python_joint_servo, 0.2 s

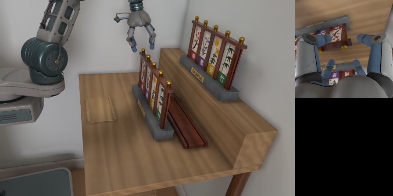R joints 24 -59 25 72 36 71 -27, 638 114 267, 23 -8 -97, 88 45 17, 94, tips 0 -56 158, 59 0 158, 0 57 158, -56 0 158. Torso joints 584. Base. Camera 250 -878 595, 35 79 -50, 93 -36 9
arm.servo_j([0.423, -1.031, 0.432, 1.262, 0.635, 1.241, -0.472])
arm.gripper.move(0.094)
arm.move_thumb(0.000, -0.056, 0.158)
arm.move_index(0.059, 0.000, 0.158)
arm.move_middle(0.000, 0.057, 0.158)
arm.move_ring(-0.056, 0.000, 0.158)
torso.move(0.584)
base.move(0.000, 0.000, 0.000)

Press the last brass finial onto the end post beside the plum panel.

arm.servo_j([0.340, -0.997, 0.319, 1.320, 0.792, 1.286, -0.585])
arm.gripper.move(0.100)
arm.move_thumb(0.000, -0.060, 0.157)
arm.move_index(0.060, 0.000, 0.158)
arm.move_middle(0.000, 0.060, 0.158)
arm.move_ring(-0.059, 0.000, 0.158)
